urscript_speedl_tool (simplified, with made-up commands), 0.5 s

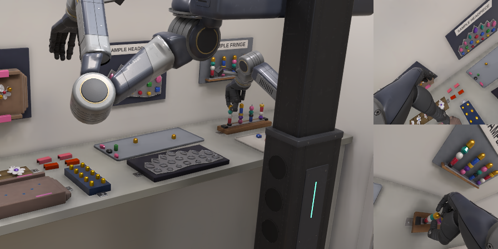R 192 532 1820, -1 100 4, -21 -4 98, 13, tips 18 27 106, 17 66 108, 7 43 74, -10 39 64, -21 39 59. L -284 284 1376, 0 100 0, 57 0 -82, 96, tips 15 12 123, 21 -106 124, 4 -106 125, -13 -107 122, -28 -104 102. Base. Camera 1434, 2 31 95, 100 -6 0

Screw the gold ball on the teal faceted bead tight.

right: speedl(in_tool([0.005, 0.003, 0.000, 0.00, 0.09, -1.96]), a=5)
right: rq_move(241)
right: set_thumb([-0.001, 0.006, 0.000])
right: set_index([0.002, -0.015, 0.000])
right: set_middle([0.000, 0.000, 0.000])
right: set_ring([0.000, 0.002, 0.002])
right: set_little([0.000, 0.000, 0.000])
left: speedl(in_tool([0.000, 0.000, 0.000, 0.00, 0.00, 0.00]), a=5)
left: rq_move(0)
left: set_thumb([0.000, 0.000, 0.000])
left: set_index([0.000, 0.000, 0.000])
left: set_middle([0.000, 0.000, 0.000])
left: set_ring([0.000, 0.000, 0.000])
left: set_little([0.000, 0.000, 0.000])
set_base([0.000, 0.000, 0.000])
